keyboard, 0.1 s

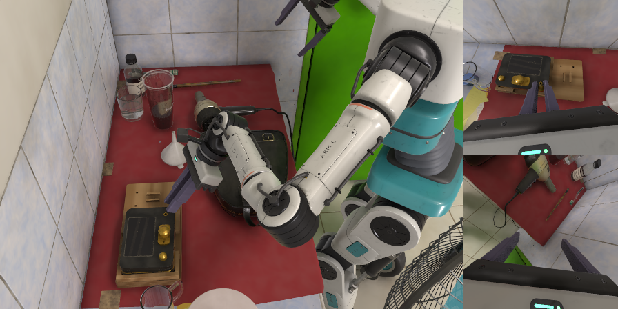R 191 758 1250, -44 86 24, -56 -48 67, 112. L -138 885 696, -55 82 -17, -31 0 95, 16. Base. Camera 982, 1 72 70, 100 -1 0

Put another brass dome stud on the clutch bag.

L> a1 f1 s1 x16
